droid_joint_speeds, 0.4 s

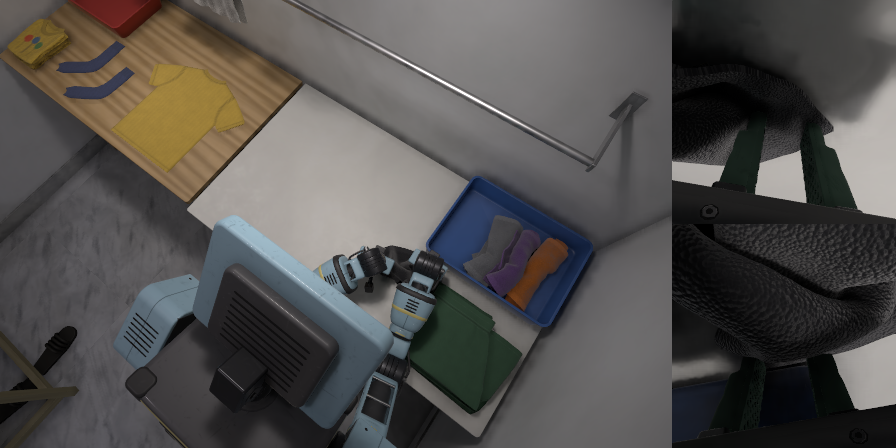R joints 56 -7 -11 73 -3 -88 10, 624 -133 18, 33 2 -94, -4 100 1, 30. L joints 50 -13 -31 80 -10 -96 42, 539 8 18, 34 7 -94, -18 98 1, 27. Torso joints 448. Base. Camera 218 -130 1267, 25 25 -94, 61 -79 -5

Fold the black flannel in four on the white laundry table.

[0.00, -0.01, -0.01, 0.00, -0.01, 0.01, 0.01, 0.79, 0.01, -0.02, 0.00, -0.03, 0.00, 0.00, 0.01, 0.80, 0.000, 0.000, 0.000, 0.000]
